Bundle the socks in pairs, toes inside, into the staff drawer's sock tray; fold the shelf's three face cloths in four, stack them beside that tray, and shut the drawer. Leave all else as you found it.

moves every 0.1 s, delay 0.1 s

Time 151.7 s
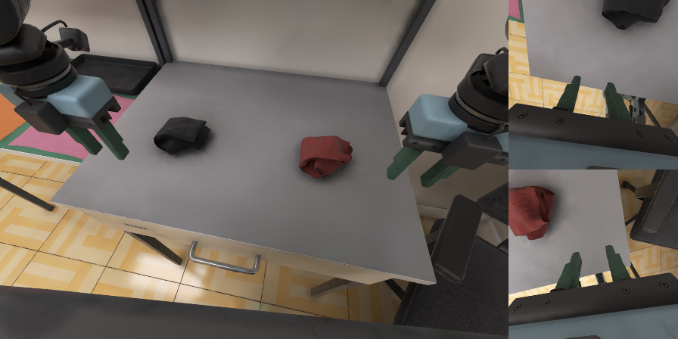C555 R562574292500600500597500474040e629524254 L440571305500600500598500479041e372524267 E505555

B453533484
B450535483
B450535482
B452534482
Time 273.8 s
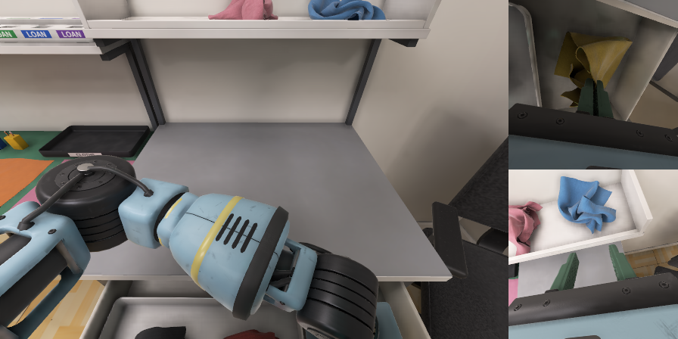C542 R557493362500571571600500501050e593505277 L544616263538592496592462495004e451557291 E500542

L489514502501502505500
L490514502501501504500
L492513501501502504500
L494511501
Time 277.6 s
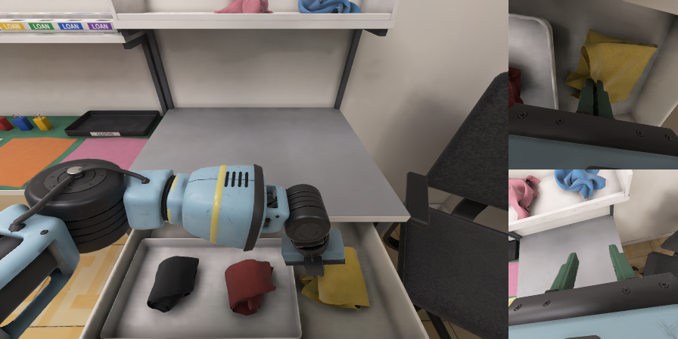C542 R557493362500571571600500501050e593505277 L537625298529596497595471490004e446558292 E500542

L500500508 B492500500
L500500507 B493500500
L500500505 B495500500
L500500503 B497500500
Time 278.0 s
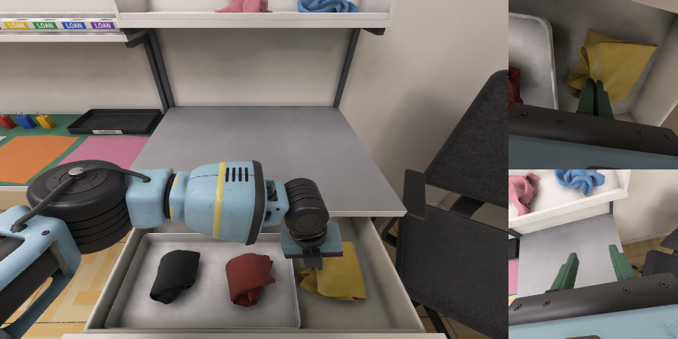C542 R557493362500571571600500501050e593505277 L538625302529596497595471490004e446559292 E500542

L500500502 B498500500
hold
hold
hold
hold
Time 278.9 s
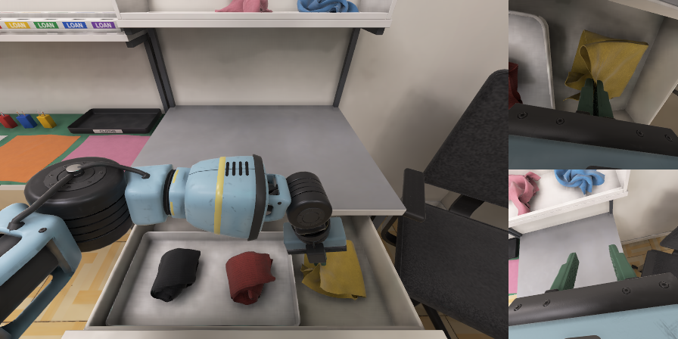C542 R557493362500571571600500501050e593505277 L539620302531595498595469492004e447558292 E500542

L509463501500494496500
L507460501499494496500e497479502
L504458501499497496500e497477502
L501457501500499497500
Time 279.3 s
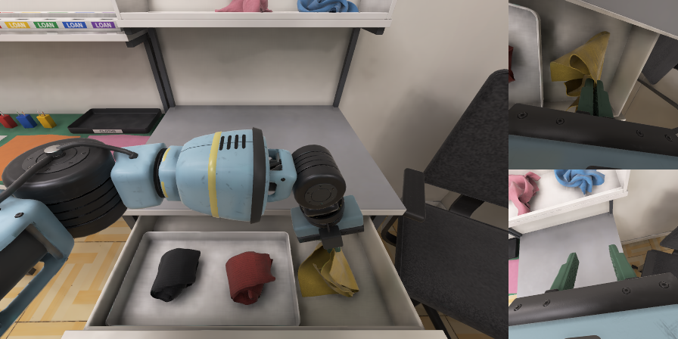C542 R557493362500571571600500501050e593505277 L543604302537593500593463500004e446551293 E500542

L498456501500500498500
L497456502500500498500
L495457503500500498500
L494458503e493477498
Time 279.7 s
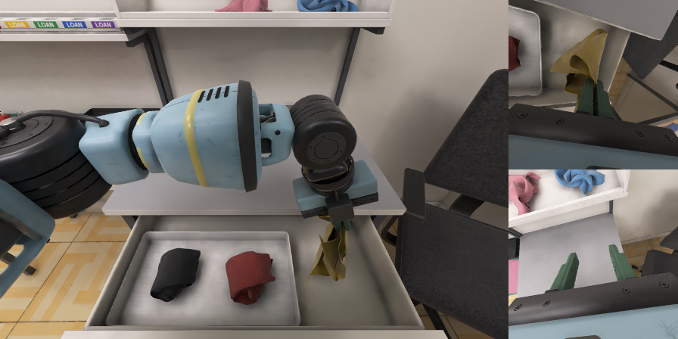C542 R557493362500571571600500501050e593505277 L542585303540592500592460501004e444542293 E500542

L493459503500500499500
L493461504500500499500
L488464505500500500500
L484463506500500502500
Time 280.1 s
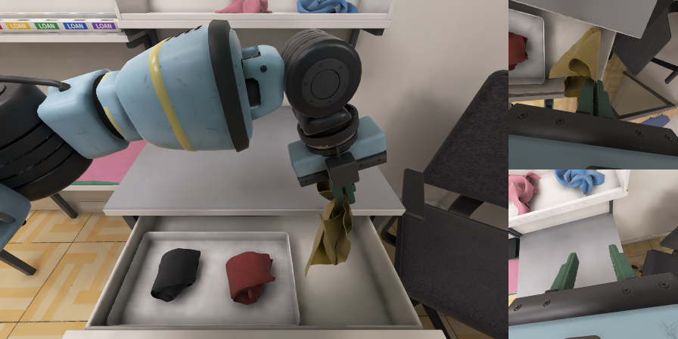C542 R557493362500571571600500501050e593505277 L539568304542591500591458500004e441534292 E500542

L478464507500500503500
L474465508500500503500
L470466509500500502500e483481495
L468468510500500502500e481482494
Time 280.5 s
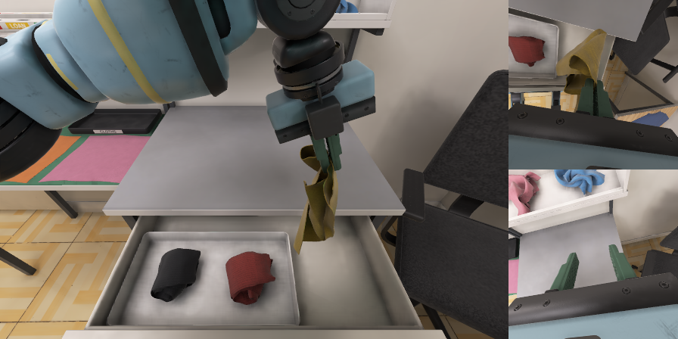C542 R557493362500571571600500501050e593505277 L529552307538592500592462500004e437526291 E500542

L466472511500500503500e481486494
L466476511499500503500e483490495
L466480512500500504500e484491495
L466485513500500505500e487490495
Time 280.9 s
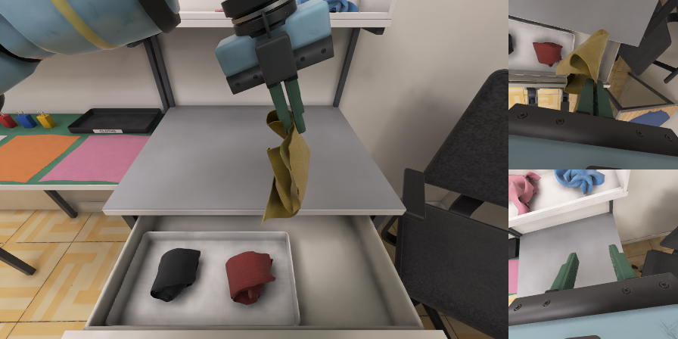C542 R557493362500571571600500501050e593505277 L514540312535594500594465501004e429519288 E500542

L465487515500500505500
L463488517500500506500
L461489518500500506500
L461490519500500506500
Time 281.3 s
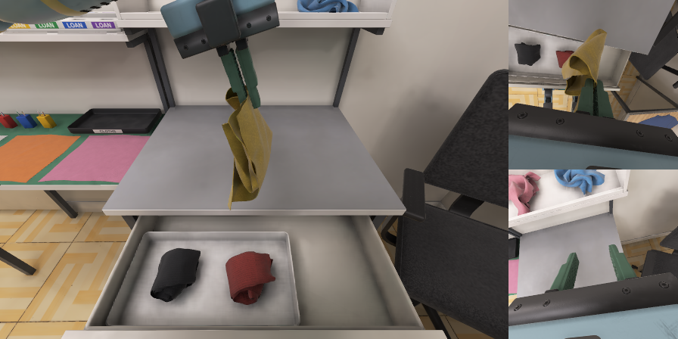C542 R557493362500571571600500501050e593505277 L499535319527596500596473500004e423516286 E500542

L460492519500500506500
L459493519500500507500
L459495517500500507500e491493495
L459496516500500506500e489493494
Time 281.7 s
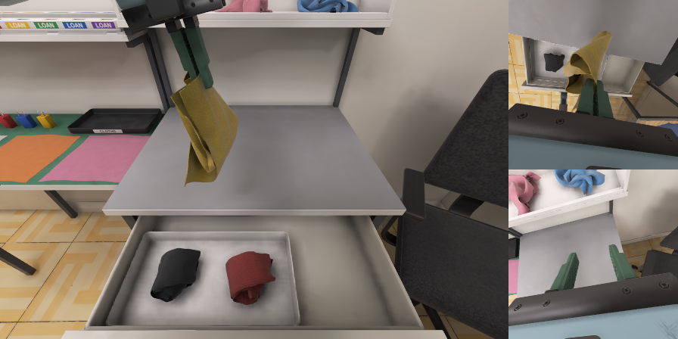C542 R557493362500571571600500501050e593505277 L481531327519598500598481500004e418515284 E500542

L458499514500500507500e488494494
L459502512500500508500e489492493
L461504510500500508500e489493493
L465505509500500508500
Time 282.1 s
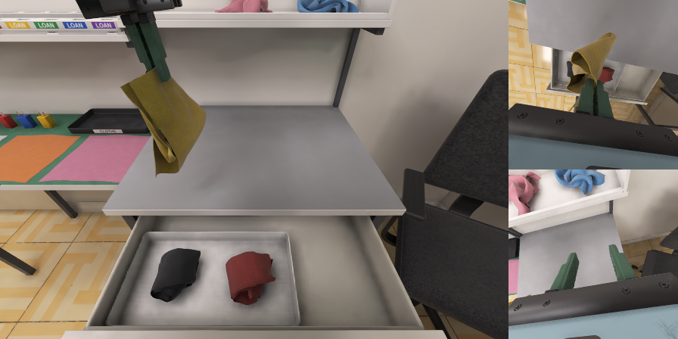C542 R557493362500571571600500501050e593505277 L463531332508600500600492500004e413512281 E500542

L472504507500500506500
L480504504500500504500
L488503502
L496501501500500502500
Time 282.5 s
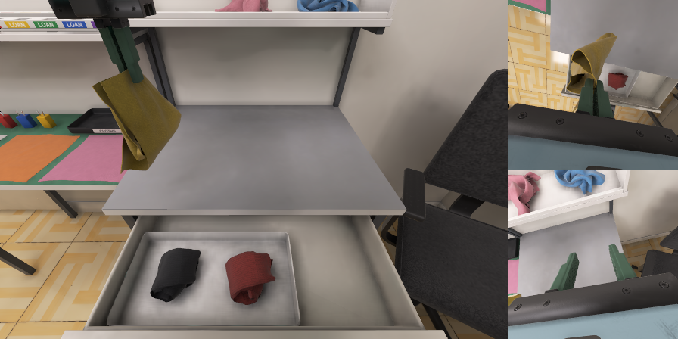C542 R557493362500571571600500501050e593505277 L452533335501600500600499500004e410511280 E500542

hold
hold
hold
hold
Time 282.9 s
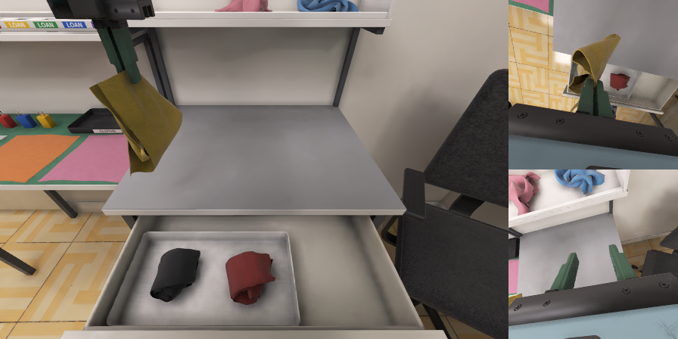C542 R557493362500571571600500501050e593505277 L452533335499600500600501500004e409511280 E500542

hold
hold
hold
hold
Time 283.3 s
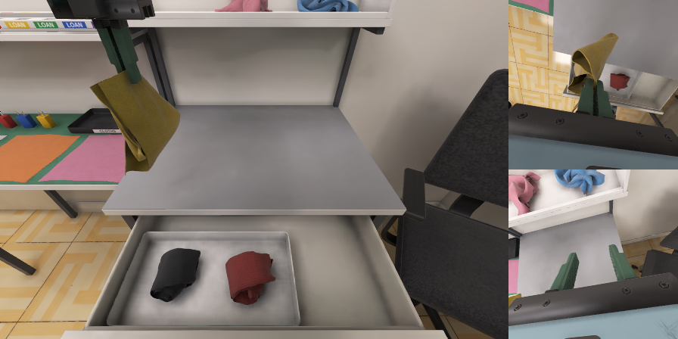C542 R557493362500571571600500501050e593505277 L452533335499600500600501500004e410511280 E500542

hold
hold
hold
hold
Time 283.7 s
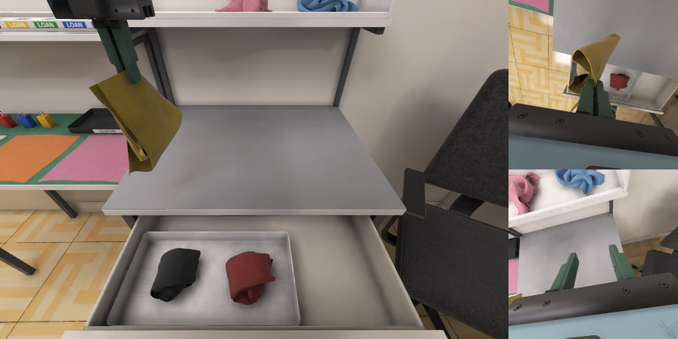C542 R557493362500571571600500501050e593505277 L452533335499600500600501500004e410511280 E500542

hold
hold
L503500500500497500500
L506500500500493500500
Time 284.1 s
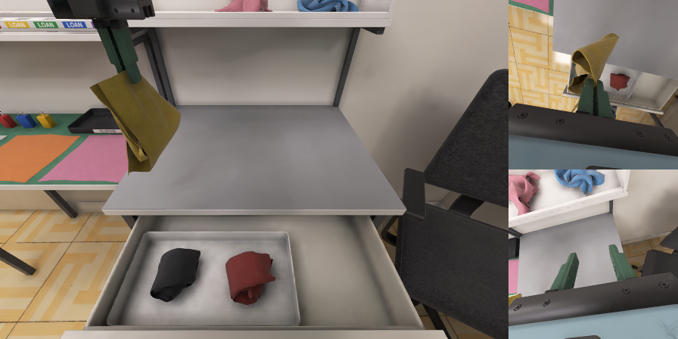C542 R557493362500571571600500501050e593505277 L452533335500600500600501501004e410511280 E500542

L509500501500490500500
L511499501501488500500
L513499501501486500500
L515499501500485500500
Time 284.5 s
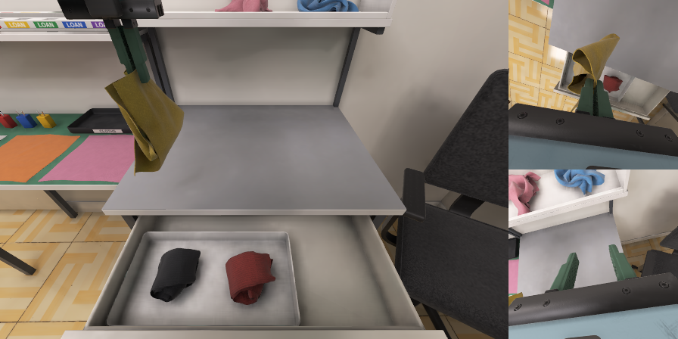C542 R557493362500571571600500501050e593505277 L456533335500600500599500517004e412511281 E500542

L516500501500484500500
L516500501500484500500e512493501
L515499501500484500500e511494500
L515499501500484500500
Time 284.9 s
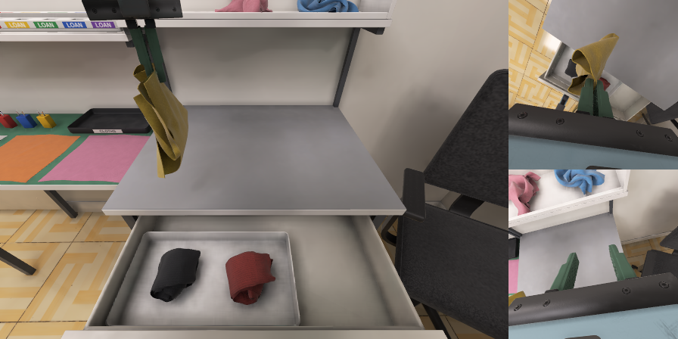C542 R557493362500571571600500501050e593505277 L463533336500600500592500539004e417510282 E500542

L515500501500484500500
L515499501501484500500
L515499501501484500500
L515499501500484500500
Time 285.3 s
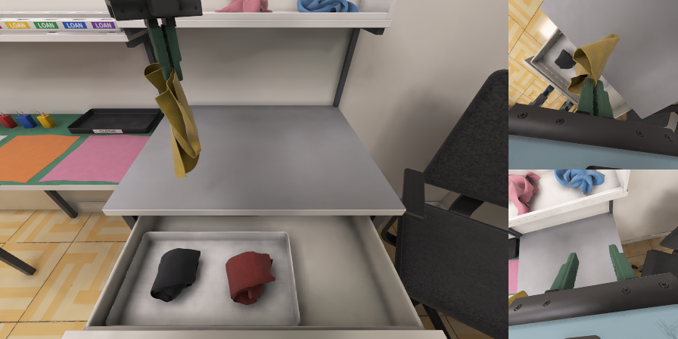C542 R557493362500571571600500501050e593505277 L469532336500600500580500560004e422509282 E500542

L515500501500484500500
L515500501500484500500
L515499501500484500500
L515499501500484500500
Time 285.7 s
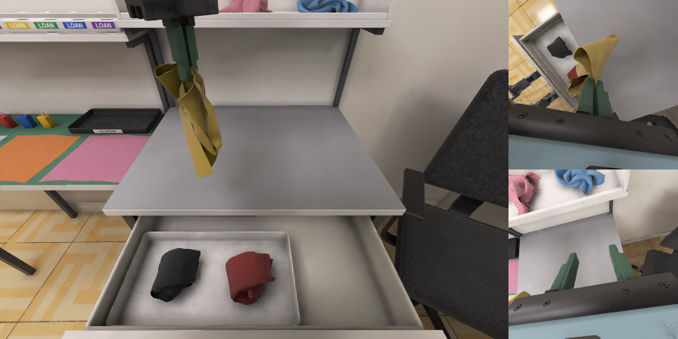C542 R557493362500571571600500501050e593505277 L476532337500600500563500578004e428508283 E500542

L515499501501484500500
L515500501501484500500e514495499
L515500501500484500500
L515499501500484500500
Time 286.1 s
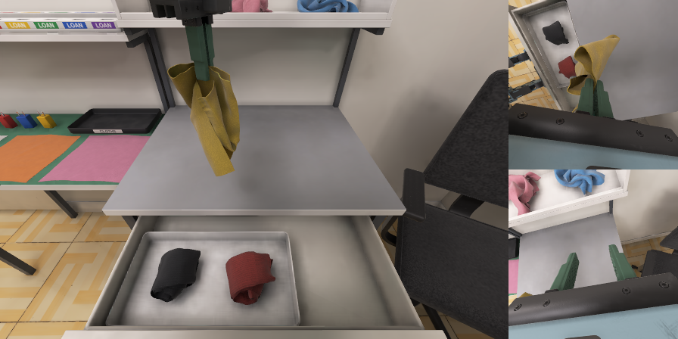C542 R557493362500571571600500501050e593505277 L482532337500600500542500591004e434507283 E500542

L514499501500485500500
L512499501500487500500
L510500501500489500500
L508500500501492500500
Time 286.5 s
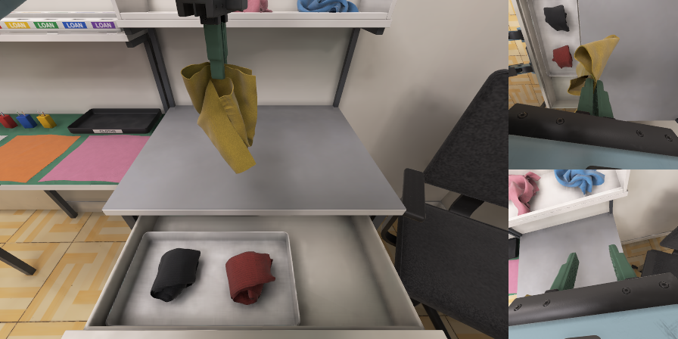C542 R557493362500571571600500501050e593505277 L488532337500600500522500598004e441506283 E500542

L504500500501496500500
L501500500500499500500
hold
L500500500
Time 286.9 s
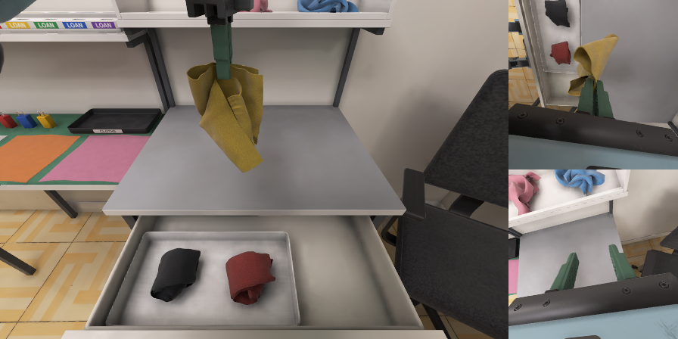C542 R557493362500571571600500501050e593505277 L490532338500600500517500599004e443506283 E500542

hold
hold
hold
hold
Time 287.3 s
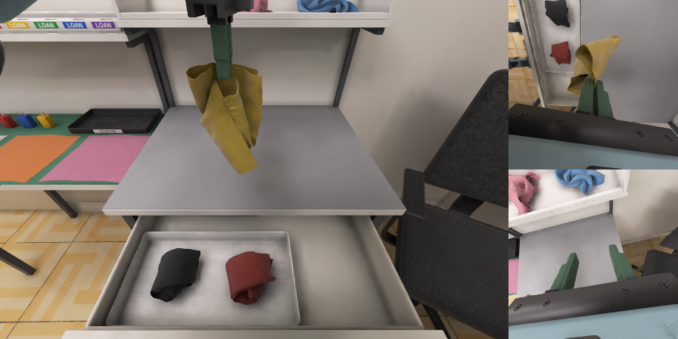C542 R557493362500571571600500501050e593505277 L489532338500600500517500599004e443506283 E500542

hold
hold
hold
hold
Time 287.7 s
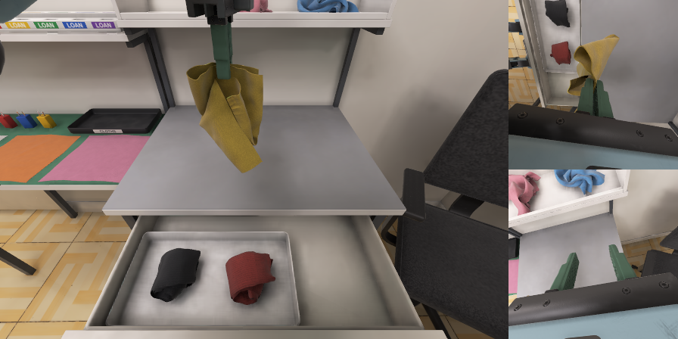C542 R557493362500571571600500501050e593505277 L490532338500600500517500599004e443506283 E500542

hold
hold
hold
hold
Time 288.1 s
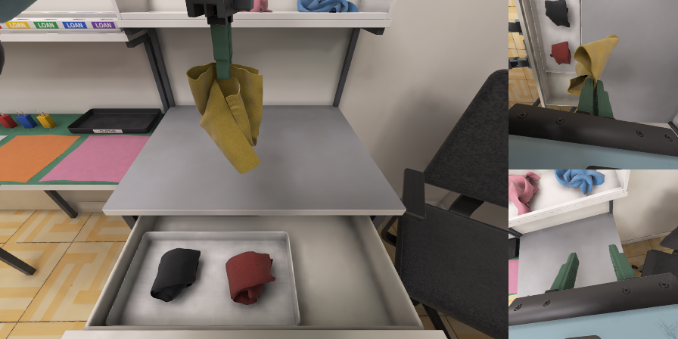C542 R557493362500571571600500501050e593505277 L489532338500600500517500599004e443506283 E500542

hold
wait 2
R500505498501497500500
R499510494502494501497
R500515491503491501500
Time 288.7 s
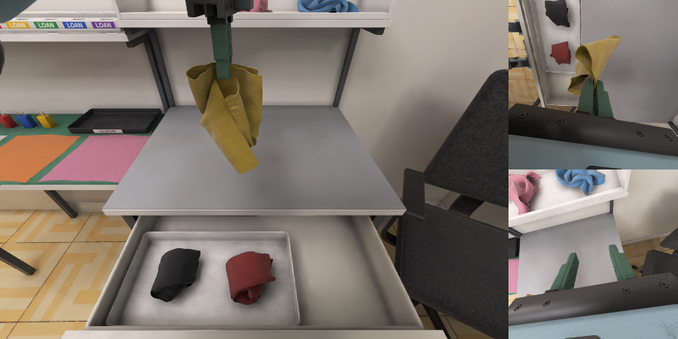C542 R557494362499570571600500502050e595506277 L489532338500600500517500599004e443506283 E500542

R499519489503489502500
R497523487503487502500
R496525486504485502500
R496526485505484502500
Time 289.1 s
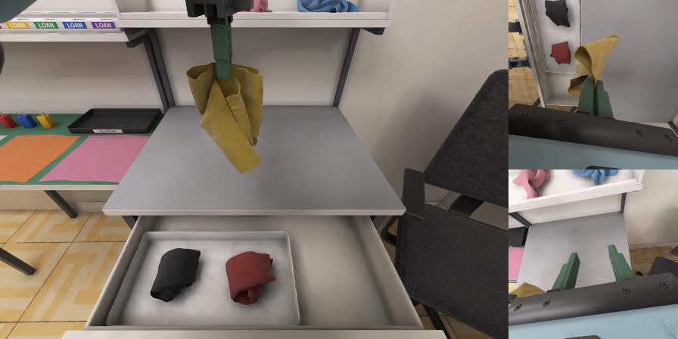C542 R557502357486567573598502518047e606515275 L489532338500600500517500599004e443506283 E500542

R496526485504484502497
R495526485504485502500e525524487
R493527486504485502500
R493527486504485502500
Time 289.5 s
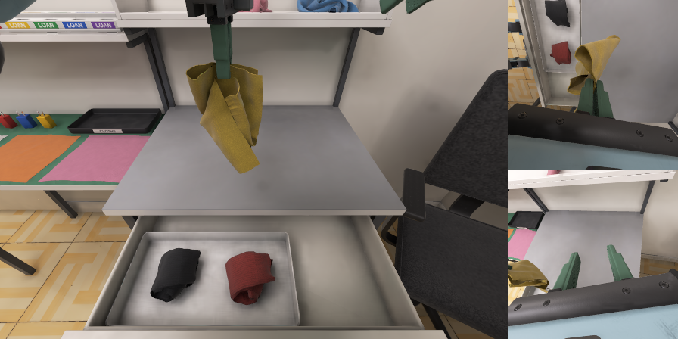C542 R555512350467561572592502540044e619527270 L489531337500600500517500599004e443506283 E500542

R493526486505484502497
R493527486505484502500
R492527486504485502500
R491527487504485503500
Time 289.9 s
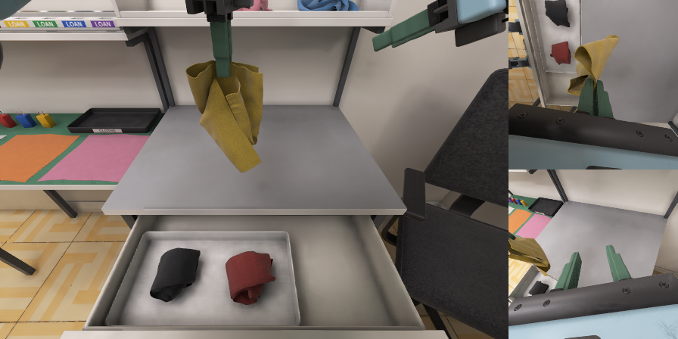C542 R552524344449554567580501560041e627538264 L489531337500600500517500599004e443506283 E500542

R490526487504485504497
R487527486504486505500e511519485
R483527485504486506500
R479527485504486507500
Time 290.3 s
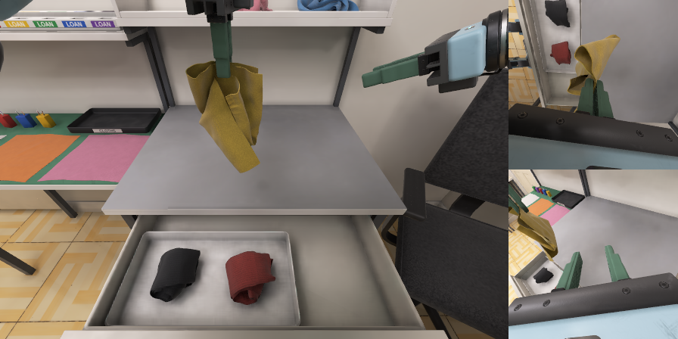C542 R547535338433547557565501576038e632547259 L490532337500600500517500599004e443506283 E500542

R475528486504486507497
R471527485504486507500
R468527484503486507500
R466528484503486507500
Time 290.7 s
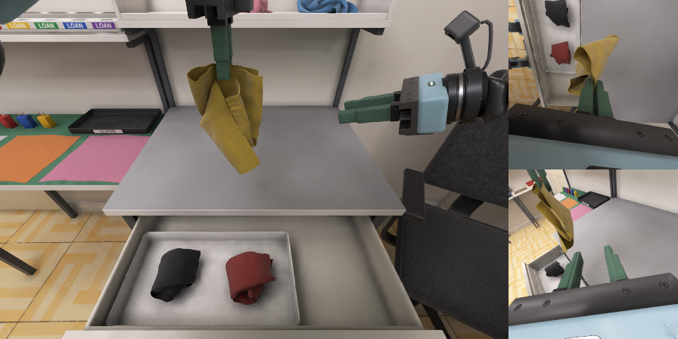C542 R537548332418536544548502588035e633557257 L489532338500600500517500599004e443507283 E500542

R464527484504486507500
R465525485504487507500e485527509
R468523487503488506497e484525509
R474519490502491505500e485521507
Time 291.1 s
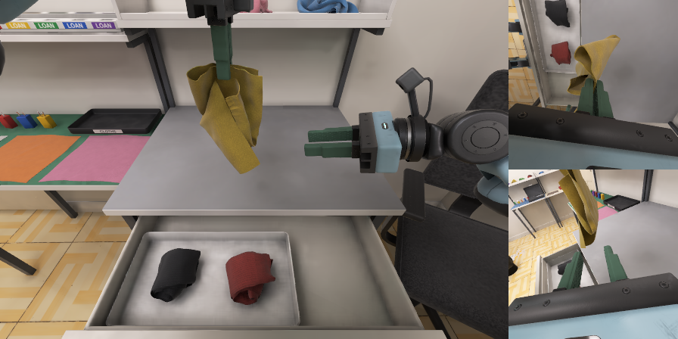C542 R522559325407525528529501596035e627569260 L489532338500600500517500599004e443506283 E500542

R481513492502493504500
R490507496
R497503499
hold
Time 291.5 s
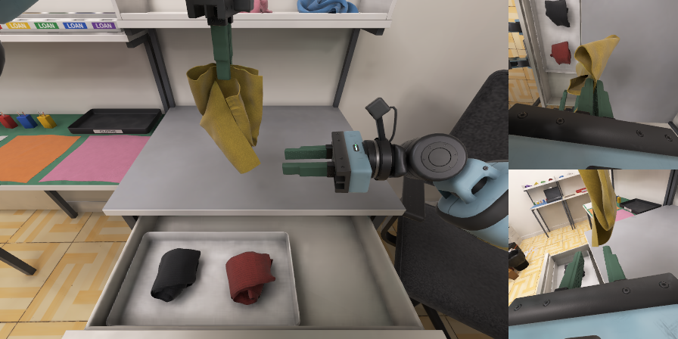C542 R514565321404519519519500598032e622576262 L490532338500600500517500599004e443506283 E500542

hold
R496501501
R492502502
R487503503
R484504504
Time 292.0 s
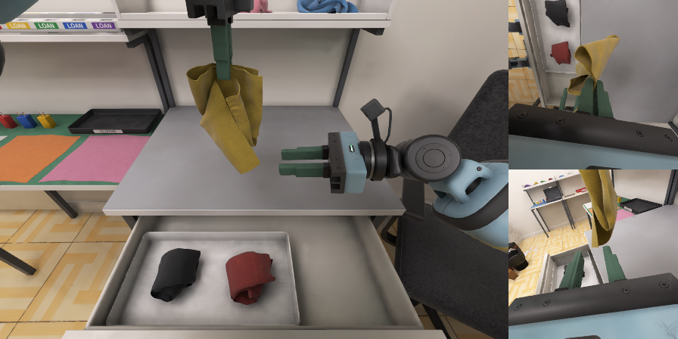C542 R512565322404519519519500598032e621577263 L489532338500600500517500599004e443506283 E500542

R480506505
R479506505
R480505505
R483505504
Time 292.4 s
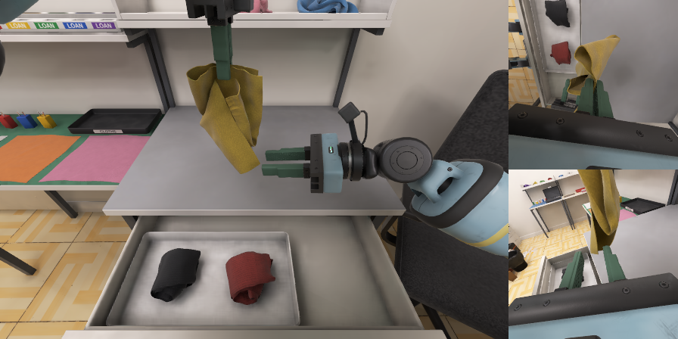C542 R504568324404519519519500598032e616578267 L489532338500600500517500599004e443506283 E500542

R486504504
R490503502499500499500e494497507
R494501501e498496505
R499500501500500500500e500498502
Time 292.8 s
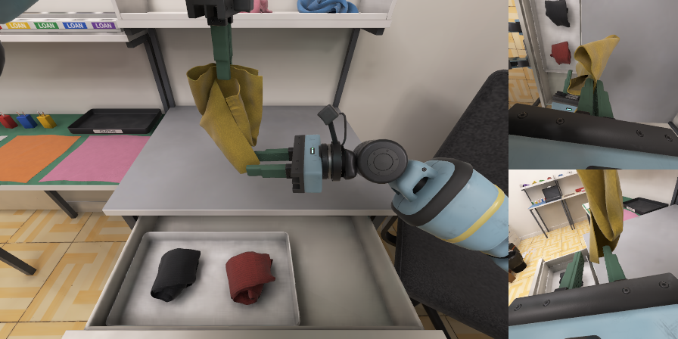C542 R497569325404520518519500598032e611578271 L489532338500600500517500599004e443506283 E500542

hold
R501500500500500500468
R500500500
hold
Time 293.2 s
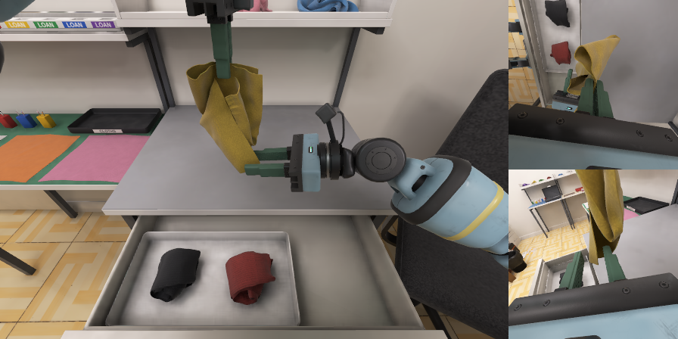C542 R497569325404520518519500598031e611577271 L489531337500600500517500599004e443506283 E500542

hold
hold
hold
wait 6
L500497500
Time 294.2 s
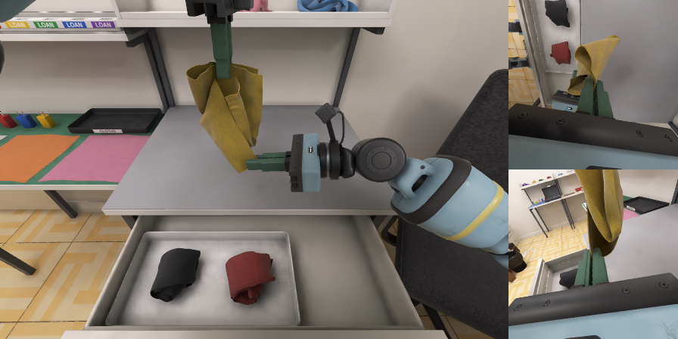C542 R497569325404520518519500598002e611577271 L489532337500600500517500599004e443506283 E500542

L499493501
L499490501
L499488502
L499485502
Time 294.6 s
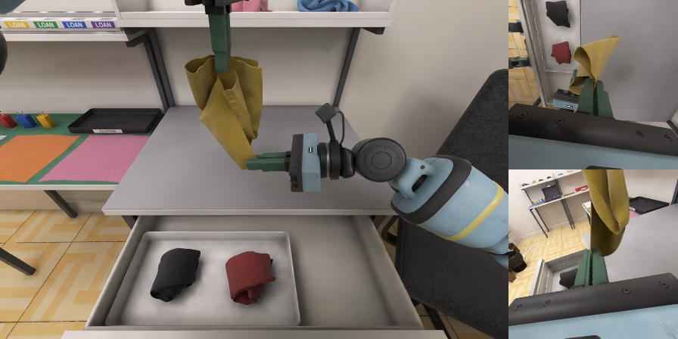C542 R497569325404520518519500598002e611577271 L489528338500600500517500599004e445505282 E500542

L498484501
L498486501499500501495e522493491
L498488502e526493489
L499491501e524495492
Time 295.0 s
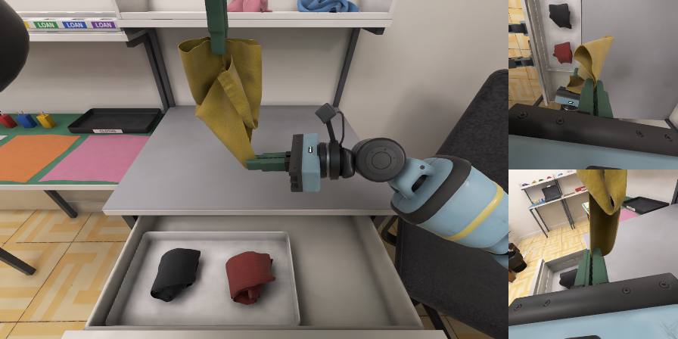C542 R497569325404520518519500598002e611578271 L488523338499600499517501599003e453503280 E500542

L499492501e519500492
L499493501501500499500e512500496
hold
hold
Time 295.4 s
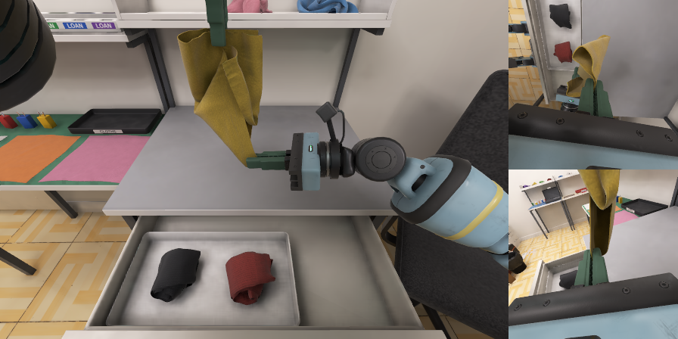C542 R497568325404519519519500598002e611578271 L488520339500600500517500599003e461502277 E500542

hold
hold
hold
hold
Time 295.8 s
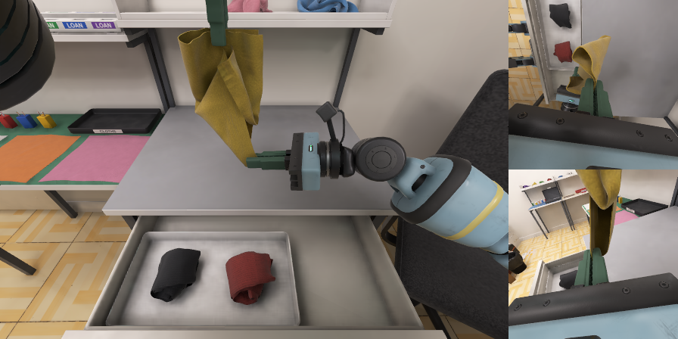C542 R497568325404519519519500598002e611578272 L489520339500600500517500598003e461502277 E500542

hold
hold
hold
hold
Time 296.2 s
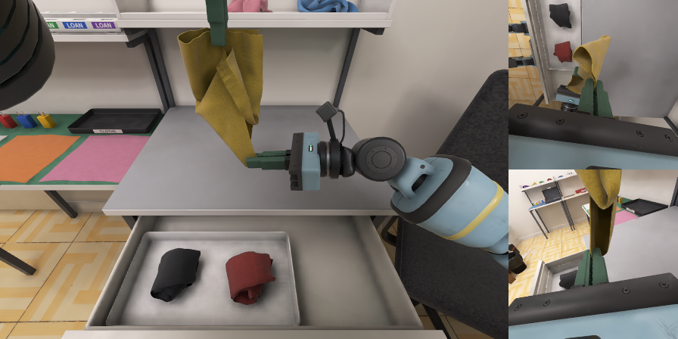C542 R497568325404519519519500598002e611578272 L489520339500600500517500598003e461502277 E500542

hold
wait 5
R505499500499500497500 L498501500501502500500
R511492502499500494500 L497504499501505500500
R516484504499500492500 L495506497500507500500
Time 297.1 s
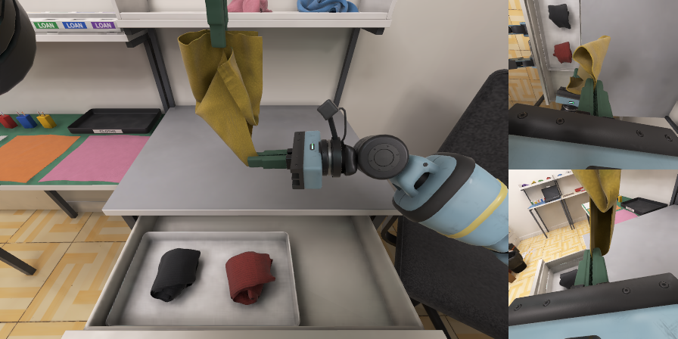C542 R498567326404521519519500598002e611577272 L488521339500600500520500598003e459501277 E500542

R519476506498500491500 L496509497500510500500
R521470507497500490500 L497511498500512500500
R519467507498500488500 L496510498500513500500
R514466506498499488500 L495507498500514500500
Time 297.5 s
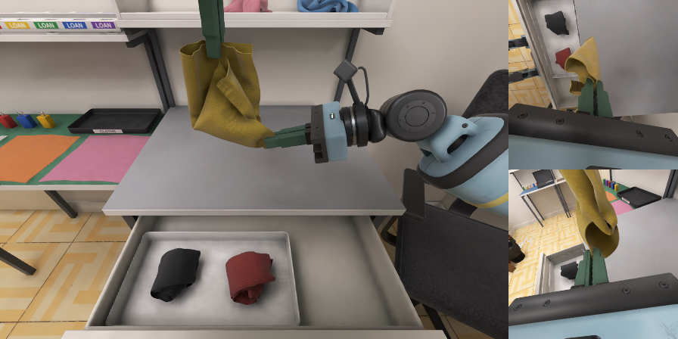C542 R507557328408535518519500598002e614566273 L487525338499600501534500594003e449498277 E500542

R508465505499499489500e493463512 L495504499500514499500e490497499
R504464505500499490500 L495502499500514499500
R502463505501498490500 L495500499500514500500
R501462505501498490500 L495499499500514500500
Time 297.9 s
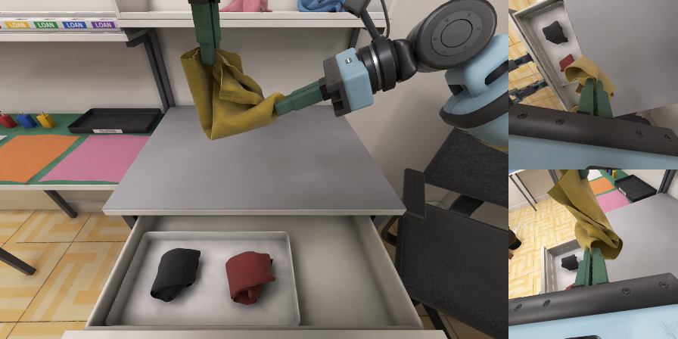C542 R510541331415550516518498598002e612551278 L484526337500600501553499585003e443497277 E500542

R501462505502498490500 L495499500499514500500
R501461504502498490500 L495498500499514500500
R501461505502498490500e479461506 L495498500500514500500
R501463505501498491500 L495497500500513500500
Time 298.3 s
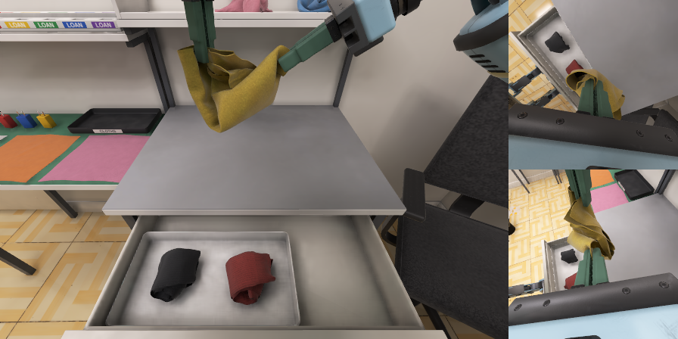C542 R510525333423562515513493599002e603537283 L482525337500600500570500572003e442497277 E500542

R501467504501498492500 L495496500500511500500
R501475503501499493500 L497497501500509500500
R501480503502500495500 L498496501500507500531
R500489502501500498500 L499498500
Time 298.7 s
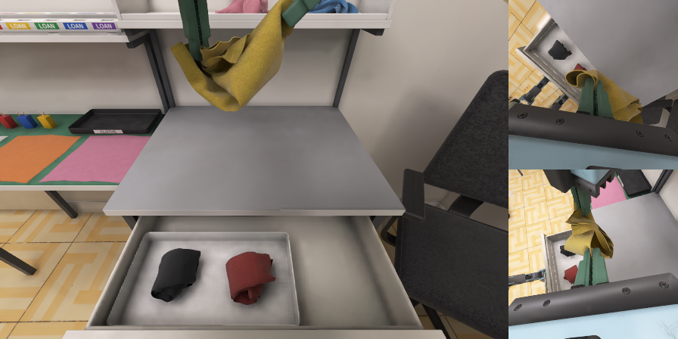C542 R511513335430570514510490599002e594523284 L481525338500600500580500560004e440497277 E500542

hold
R500500500
hold
hold
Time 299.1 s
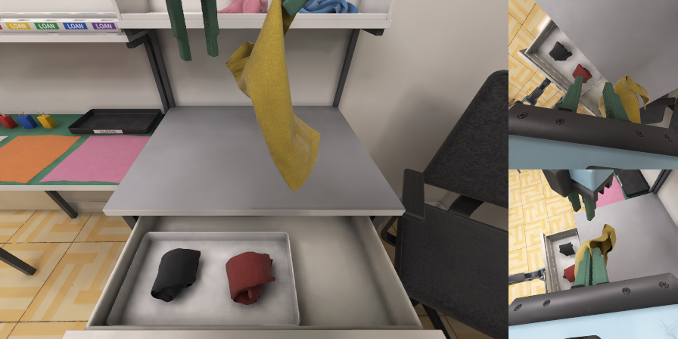C542 R511511335431570514510490599002e592520284 L480524338500600500581500559034e441497278 E500542

hold
hold
hold
hold
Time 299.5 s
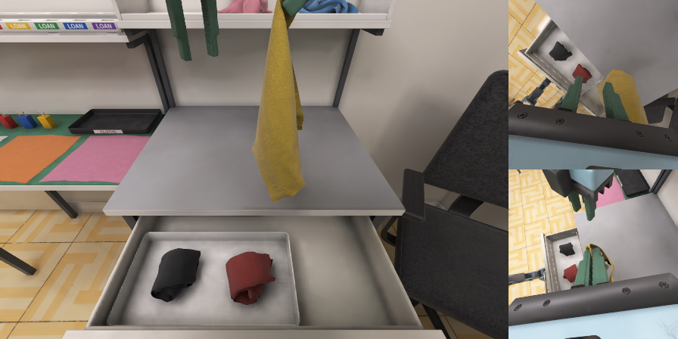C542 R511511335430570514510490599002e592521284 L480524338500600500581500559034e441497278 E500542

hold
R500499501 L496500500501502498500
R499497501 L491500499501505495500
R497494501 L484500498502507493500
